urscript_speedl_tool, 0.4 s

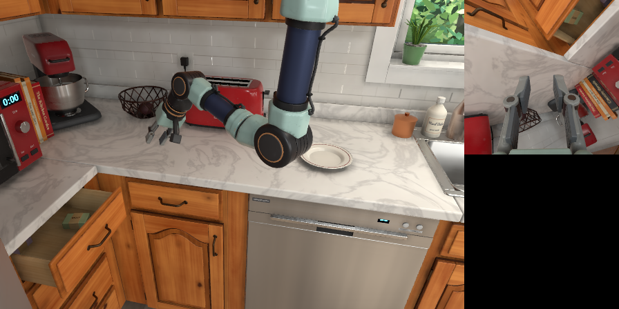R -229 463 906, -51 81 27, -82 -38 -43, 32. Camera 800, 0 50 87, 100 -1 0

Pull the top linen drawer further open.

speedl(in_tool([0.096, 0.110, 0.052, -0.34, -0.09, 0.58]), a=5)
rq_move(171)
